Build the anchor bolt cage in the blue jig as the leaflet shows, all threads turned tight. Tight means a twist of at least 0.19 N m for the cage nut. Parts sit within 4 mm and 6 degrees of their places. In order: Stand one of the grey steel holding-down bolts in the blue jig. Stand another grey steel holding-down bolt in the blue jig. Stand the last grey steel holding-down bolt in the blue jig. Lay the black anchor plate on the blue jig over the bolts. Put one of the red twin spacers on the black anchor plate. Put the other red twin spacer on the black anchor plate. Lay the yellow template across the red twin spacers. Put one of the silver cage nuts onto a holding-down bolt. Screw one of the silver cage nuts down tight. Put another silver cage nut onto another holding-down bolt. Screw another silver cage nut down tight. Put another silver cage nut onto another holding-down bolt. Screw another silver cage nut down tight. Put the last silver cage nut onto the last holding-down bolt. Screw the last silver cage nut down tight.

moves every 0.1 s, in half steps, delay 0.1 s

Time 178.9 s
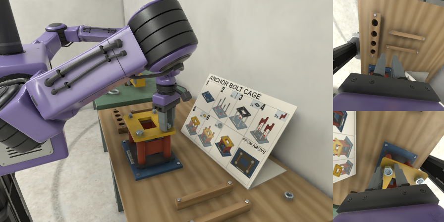C526 R498598419500600500461500408034e497512341 L455586506500600500592500538020e372529518

R500498500500334500500
R500500500500334500500
R500500500500334500500
R500500500500334500500
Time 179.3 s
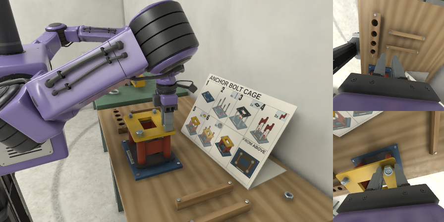C526 R498597419500600500547500412034e498513341 L455586506500600500592500538020e372529518

R500500500500334500500e498498502
R500500500500334500500
R500500500500334500500
R500500500500334500500
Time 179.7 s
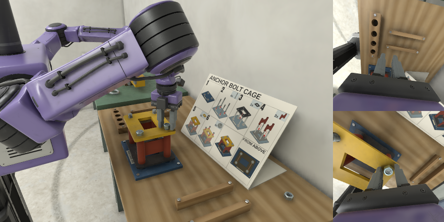C526 R498598419500600500598500481034e497513341 L455586506500600500592500538020e372529518

R500500500500334500500
R500500500500334502500
R500500500500334502500
R500500500500334500500
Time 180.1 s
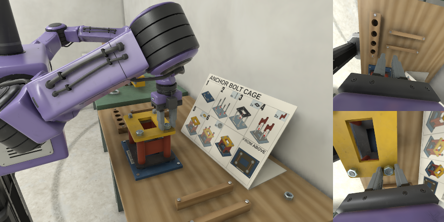C526 R498598420500600500576500565034e498513341 L455586506500600500592500538020e372529518

R500500500500334500500
R500500500500334500500
R500500500500334500500
R500498500500336500500
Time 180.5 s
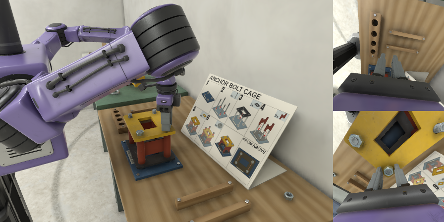C526 R498598420500600500496500600034e498514341 L455586506500600500592500538020e372529518

R500498500500350500500
R500500498500376500500
R500500498500446500500
R500500500500520500466e498494502
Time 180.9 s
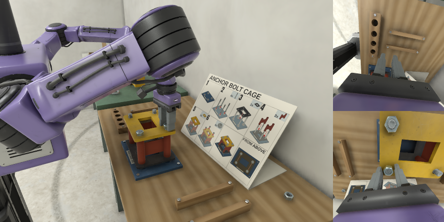C526 R498598419500600500433500574034e498514340 L455586506500600500592500538020e372529518

R500500500500590500500
R500500500500632500500
R500500500500654500500
R500500500500662500500
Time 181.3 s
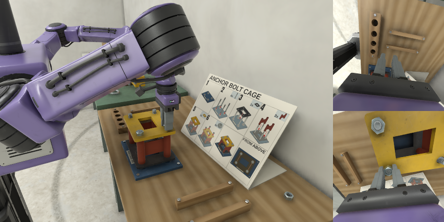C526 R498598420500600500484500599023e498514341 L455586506500600500592500538020e372529518

R500500500500664500500
R500500500500666500500
R500500498500666500500
R500500498500666500500e496494502
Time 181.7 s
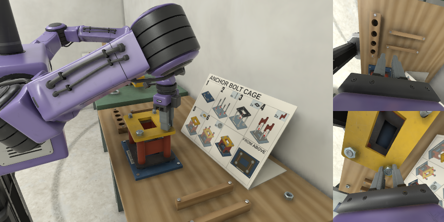C526 R498598420500600500558500582023e498514341 L455586506500600500592500538020e372529518

R500500498500666500500
R500500498500666500500
R500500498500666500500
R500500498500666500500
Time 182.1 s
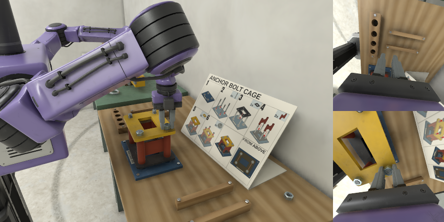C526 R498598420500600500600500495023e498513341 L455586506500600500592500538020e372529518

R500500498500666500500
R498500498500666500500
R498500500500666500500
R498500500500666500500
